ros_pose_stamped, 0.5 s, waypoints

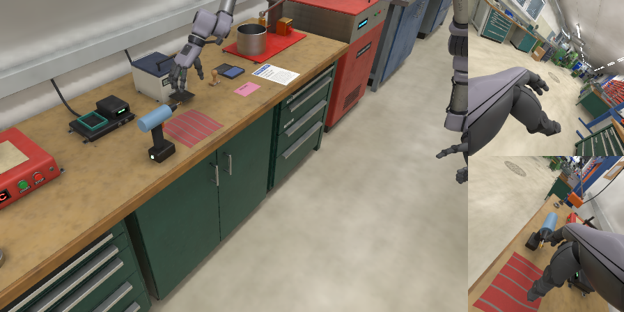R 310 -445 227, 0 0 -100, 100 0 0, 96, tips 15 -12 123, 26 105 124, 5 106 125, -16 106 122, -40 102 103. L 13 424 116, 81 -52 -26, -54 -84 0, 70, tips 15 -4 125, 24 -89 126, 5 -89 125, -15 -90 122, -37 -90 109. Base. Camera 1092 421 864, -58 -49 -65, -64 77 0
right_pose: {position: {x: 0.3097, y: -0.4447, z: 0.2270}, orientation: {x: -0.707, y: -0.707, z: 0.000, w: 0.000}}
right_gripper: {position: 0.0960}
right_thumb: {thumb_x: 0.0150, thumb_y: -0.0120, thumb_z: 0.1231}
right_index: {index_x: 0.0259, index_y: 0.1054, index_z: 0.1244}
right_middle: {middle_x: 0.0050, middle_y: 0.1063, middle_z: 0.1253}
right_ring: {ring_x: -0.0161, ring_y: 0.1062, ring_z: 0.1217}
right_little: {little_x: -0.0397, little_y: 0.1020, little_z: 0.1032}
left_pose: {position: {x: 0.0133, y: 0.4242, z: 0.1161}, orientation: {x: 0.762, y: -0.222, z: 0.584, w: 0.171}}
left_gripper: {position: 0.0702}
left_thumb: {thumb_x: 0.0151, thumb_y: -0.0043, thumb_z: 0.1247}
left_index: {index_x: 0.0244, index_y: -0.0894, index_z: 0.1256}
left_middle: {middle_x: 0.0050, middle_y: -0.0895, middle_z: 0.1250}
left_ring: {ring_x: -0.0146, ring_y: -0.0898, ring_z: 0.1217}
left_little: {little_x: -0.0370, little_y: -0.0896, little_z: 0.1089}
base: {forward: 0.0000, left: 0.0000, turn_left: 0.000}

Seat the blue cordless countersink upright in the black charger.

right_pose: {position: {x: 0.3105, y: -0.4444, z: 0.2271}, orientation: {x: -0.707, y: -0.707, z: 0.000, w: 0.000}}
left_pose: {position: {x: 0.0138, y: 0.4246, z: 0.1163}, orientation: {x: 0.762, y: -0.223, z: 0.584, w: 0.170}}
left_gripper: {position: 0.0701}
left_thumb: {thumb_x: 0.0152, thumb_y: -0.0040, thumb_z: 0.1247}
left_index: {index_x: 0.0245, index_y: -0.0896, index_z: 0.1256}
left_middle: {middle_x: 0.0050, middle_y: -0.0889, middle_z: 0.1253}
left_ring: {ring_x: -0.0149, ring_y: -0.0897, ring_z: 0.1217}
left_little: {little_x: -0.0374, little_y: -0.0895, little_z: 0.1090}
base: {forward: 0.0138, left: 0.0080, turn_left: -0.094}
